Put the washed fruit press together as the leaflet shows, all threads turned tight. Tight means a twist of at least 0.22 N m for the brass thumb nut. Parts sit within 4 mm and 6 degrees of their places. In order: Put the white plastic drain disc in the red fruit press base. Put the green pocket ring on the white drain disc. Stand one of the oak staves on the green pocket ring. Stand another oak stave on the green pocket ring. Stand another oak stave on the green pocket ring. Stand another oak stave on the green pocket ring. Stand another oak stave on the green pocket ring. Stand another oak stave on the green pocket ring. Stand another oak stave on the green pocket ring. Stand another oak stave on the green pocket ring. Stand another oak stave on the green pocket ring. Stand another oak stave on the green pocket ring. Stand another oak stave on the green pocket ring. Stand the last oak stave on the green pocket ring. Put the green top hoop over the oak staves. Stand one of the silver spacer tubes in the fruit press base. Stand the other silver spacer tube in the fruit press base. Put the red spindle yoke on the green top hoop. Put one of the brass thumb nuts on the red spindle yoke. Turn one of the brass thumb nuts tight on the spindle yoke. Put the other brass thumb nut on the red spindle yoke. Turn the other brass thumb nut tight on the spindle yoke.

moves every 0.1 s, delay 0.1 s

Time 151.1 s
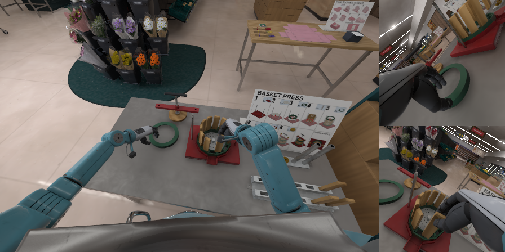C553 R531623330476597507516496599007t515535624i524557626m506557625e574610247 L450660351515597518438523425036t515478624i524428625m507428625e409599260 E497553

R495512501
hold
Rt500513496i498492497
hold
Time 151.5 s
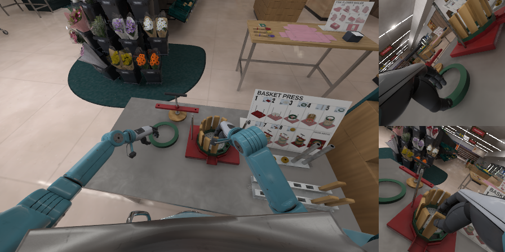C553 R530627331476597508516496599007t515535624i524557626m506557625e574610246 L450660351515597518438523425036t515478624i524428625m507428625e409599260 E497553

hold
hold
R500500500501500500500
R501501500503500501500
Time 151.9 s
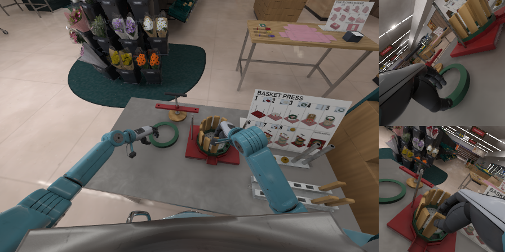C553 R530627331476597508516496599007t514535624i524556625m506557625e574610246 L450660351515597518438523425036t515478624i524428625m507428625e409599260 E497553

R501502500505500501500
R501503499504501501500
R500503499
R500504500
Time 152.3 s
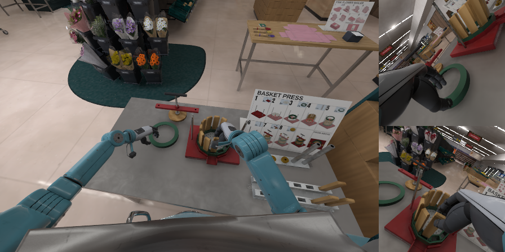C553 R530628331474596513517491598007t514535624i524556625m506557625e575610243 L450660351515597518438523425036t515478624i524428625m507428625e408599260 E497553

R500506501
R500506500
R500506499
R500506500
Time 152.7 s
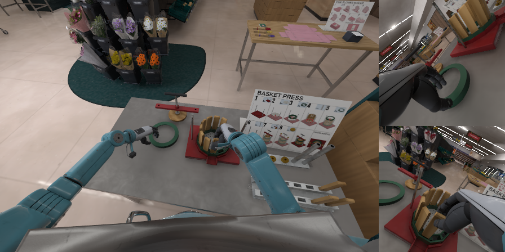C553 R530630331474596513517491598007t514535624i524556625m506557625e575610242 L450660351515597518438523425036t515478624i524428625m507428625e408599260 E497553

R500506500
R500506500
R500506500
R500505500
